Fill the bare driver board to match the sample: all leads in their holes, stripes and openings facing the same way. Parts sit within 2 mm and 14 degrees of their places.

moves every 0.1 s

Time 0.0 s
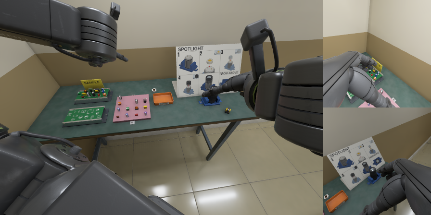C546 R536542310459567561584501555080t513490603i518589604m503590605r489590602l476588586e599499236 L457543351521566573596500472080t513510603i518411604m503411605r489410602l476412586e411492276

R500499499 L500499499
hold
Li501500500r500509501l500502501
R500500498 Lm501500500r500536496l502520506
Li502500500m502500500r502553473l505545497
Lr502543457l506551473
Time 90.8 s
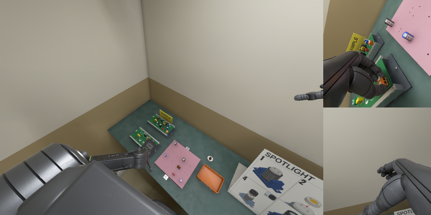C546 R588542305472568568593501537080t513490603i518589604m503590605r489590602l476588586e619520204 L481675331477593527440508420012t512474605i521450606m506449606r491465550l482466545e409609280

L500502499
hold
hold
hold
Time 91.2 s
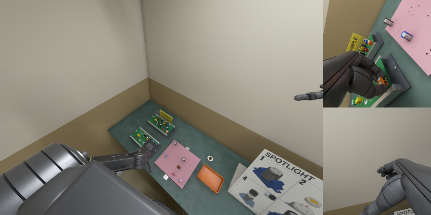C546 R588542305472568568593501537080t513490603i518589604m503590605r489590602l476588586e619520204 L481676331477593528440509420012t513475605i521450606m506449606r491465550l482466545e410609280

L499501500
Lt500495499i499503499m500502499
Lt500498500i500501500m500501500
L500500499t500501500i500499500m500499500
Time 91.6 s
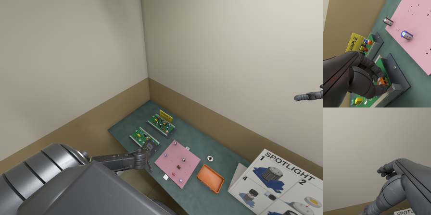C546 R588542305472568568593501537080t513490603i518589604m503590605r489590602l476588586e619520204 L481676331477593528440509420013t512475605i520450606m506449606r491465550l482466545e410609280

Lt500501500i500498500m500499500
Lt500502500i500498500m500498500
Lt501503500i500497500m500497500
Lt501506500i500493500m500495500r500500501l500500501
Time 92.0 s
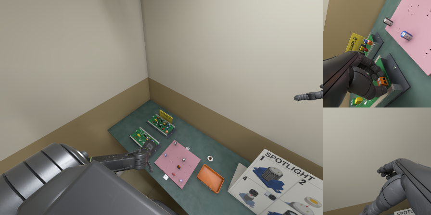C546 R588542305472568568593501537080t513490603i518589604m503590605r489590602l476588586e619520204 L481676331477593528440509420018t512477605i521447606m506446606r491465550l482466545e410610280

Lt501507499m500495499l500501502
Lr500500502l500501503
Li499499499l500501503
Lr500500502
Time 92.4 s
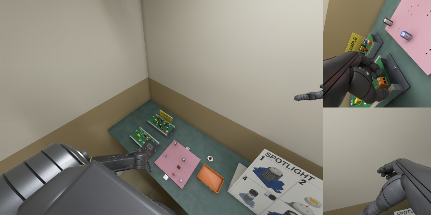C546 R588542305472568568593501537080t513490603i518589604m503590605r489590602l476588586e619520204 L481677331477593528440509420028t513483604i520442606m506442605r492465552l482467548e410610280

Lt500498500
L499498499t500497500r500500502l500500501
L499494499
L500490499t500498500e497495506
L502484500500501500500r500501501
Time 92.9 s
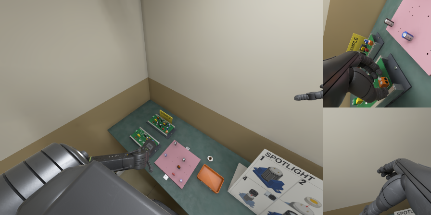C546 R588542305472568568593501537080t513490603i518589604m503590605r489590602l476588586e619520204 L481675331477593528440509420026t513480604i520442605m506441605r492465554l482467550e409609280

L506481501499502500500t499500500i500499500
L520484505499506501500
L536490509498511502500r500501501
L553495513498517502500
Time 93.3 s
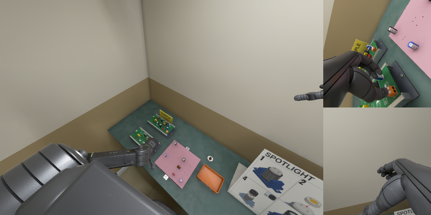C546 R588542305472568568593501537080t513490603i518589604m503590605r489590602l476588586e619520204 L485670332477593528437508423026t512480604i520441605m506441605r492466555l482467550e411609284

L564498516497521503500
L570499517497523503500
L571500517498523503500
L562503515498521502500
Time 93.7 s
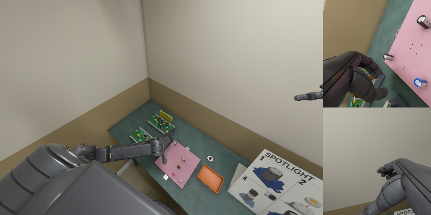C546 R588543305472568568593501537080t513490603i518589604m503590605r489590602l476588586e619520204 L509670338481593530419502441026t512480604i520441605m506441605r492466556l482467550e426614294

L550506512499517502500
L531508507499511501500
L515508503
L504506500
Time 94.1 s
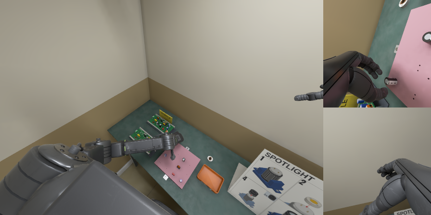C546 R587543305472568568593501537080t513490603i518589604m503590605r489590602l476588586e618520203 L522673342483593532411499454026t512480604i520441605m506441605r492466556l482467550e437615299

hold
hold
hold
hold
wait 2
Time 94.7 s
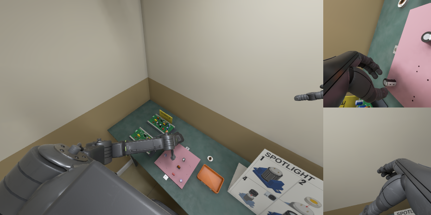C546 R588542305472568568593501537080t513490603i518589604m503590605r489590602l476588586e619520203 L522674342484593532411500455026t512480604i520441605m506441605r492466556l482467550e437615299

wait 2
L499502500
L499505500
L499509500
L499511499t500498500i500502500m500502500
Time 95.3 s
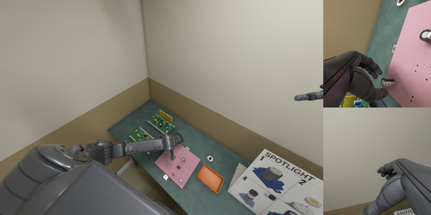C546 R588542305472568568593501537080t513490603i518589604m503590605r489590602l476588586e619520203 L522676342484593532411500455026t512480604i520441605m506441605r492466556l482467550e438616299

L499511499t500496500i500504500m500504500
L499509499m500504500
Lt500497500i500504500m500505500
L499502499t500497500i500504500m500505500
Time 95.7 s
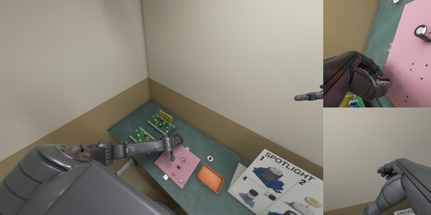C546 R588542305472568568593501537080t513490603i518589604m503590605r489590602l476588586e619520203 L522679342484593532411500455017t512476604i520446605m506447605r492466556l482467550e439616298

Li500504500m500505500
Lt500497500i500504500m500505500
Lt500497500i500504500m500505500
Lt500501500i500504500m499500500
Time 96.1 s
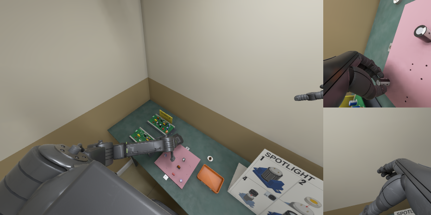C546 R588542305472568568593501537080t513490603i518589604m503590605r489590602l476588586e619520203 L522678342484593532411500455011t512475604i520450605m506451606r492466556l482467550e439617298

Li500505500
Lt501495499i500501500m499504499r500500499
L499497499t501490498i499502499m500506498r500500497l501500498
L499493499t501492499i499501499m500504499
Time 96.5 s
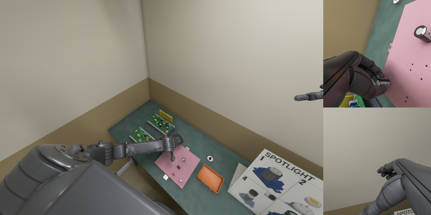C546 R588542305472568568593501537080t513490603i518589604m503590605r489590602l476588586e619520203 L522678342484593532411500455010t513474604i520451606m505452606r492466554l482467549e439617298

L498485500t500492498i499503498m500504498r500500497e495494507
L496475500t500492498m500505498l500500498
L487468501t500491497i500504498r500500498
L472465503499500500500r500500498l501500498
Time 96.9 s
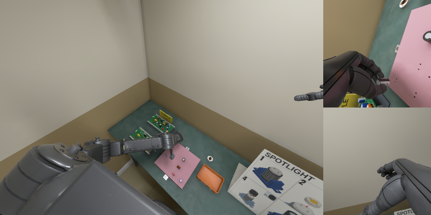C546 R588543305472568568593502537080t513490603i518589604m503590605r489590602l476588586e619520203 L520670342484593532411500455009t513473604i520451605m505452606r492467551l482467546e435614300

L453471505499500501500t500490497m500506497r500500498l501499498
L435479508t500489497i499505499r500500498
L422489509498500502500t500487496m499507496r500500498l500500498
L415495510498501502500r500499498l500500498
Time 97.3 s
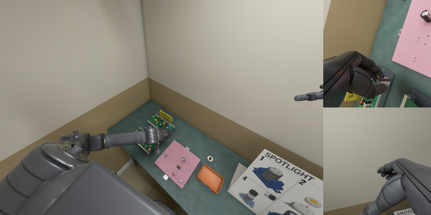C546 R588543305472568568593501537080t513490603i518589604m503590605r489590602l476588586e619520203 L499664344483594531411498455009t513473604i520451605m505452605r492467549l482466544e419605301

L414500510498501502500i499505498
L416505510498501502500m500507497l500499499
L426511509499500502500
L440519507499500502500t500490497i499504499m500506498r500499499
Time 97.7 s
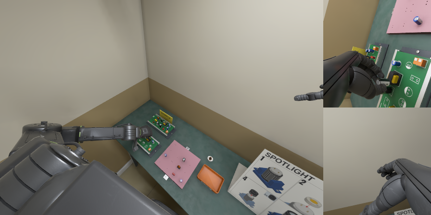C546 R588542305472568568593501537080t513490603i518589604m503590605r489590602l476588586e619520203 L475665347482594529410496456009t513473604i520451605m505452605r492466548l482466543e401588300

L459521504t500492498i499503499m500505498l500499500
L477519502
L490513500499500501500r499499499
hold
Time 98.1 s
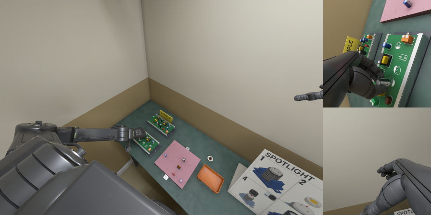C546 R588543305472568568593501537080t513490603i518589604m503590605r489590602l476588586e619520203 L465672348481594528410495456009t513473604i520451605m506451606r491464547l482465543e399585298

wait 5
L501499499
hold
hold
hold
L499500499500501499500
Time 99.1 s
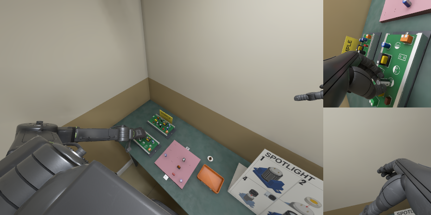C546 R588543305472568568593501537080t513490603i518589604m503590605r489590602l476588586e619520203 L465672348480594528410494456009t513473604i520451605m506451606r491464547l482465543e399585298

L499501499499503498500
L499501499498504498500
L500501499498504498500
L500502499
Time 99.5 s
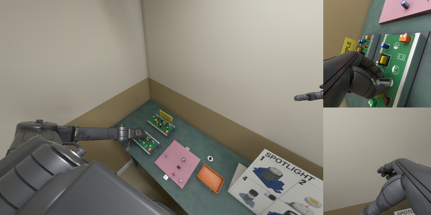C546 R588543305472568568593501537080t513490603i518589604m503590605r489590602l476588586e619520203 L465673348483595527409495459009t513473604i520451605m506451606r491464547l482465543e399584299

L500503499499501499500
L500503499
L500503498
hold
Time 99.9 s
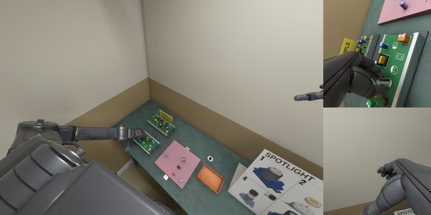C546 R588543305472568568593501537080t513490603i518589604m503590605r489590602l476588586e619520203 L465674348484595526408496460009t513473604i520451605m506451606r491464547l482465543e399585299

hold
Lt501491497m499506497
hold
hold
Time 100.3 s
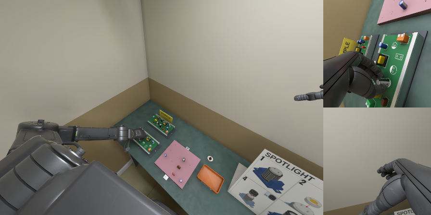C546 R588543305472568568593501537080t513490603i518589604m503590605r489590602l476588586e619520203 L465674348484595526408496460009t513473604i520451605m505452605r491464547l482465543e399585299

L500500499
L500501499t500494498i500502499m500504498
Lt500498500i500501500m500501500
Lt500501500i500499500m500499500
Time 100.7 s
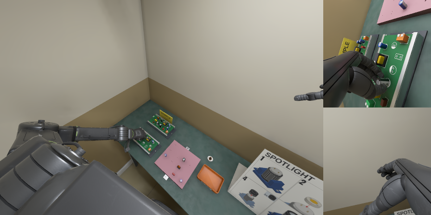C546 R588543305472568568593501537080t513490603i518589604m503590605r489590602l476588586e619520203 L465675348484595526408496460010t513474604i520450605m505451605r491464547l482465543e399585299

Lt500501500i500499500m500499500
Lt500502500i500498500m500498500
Lt500502500i500497500m500498500
Lt500504500i500494500m500494500r500501501l500501501
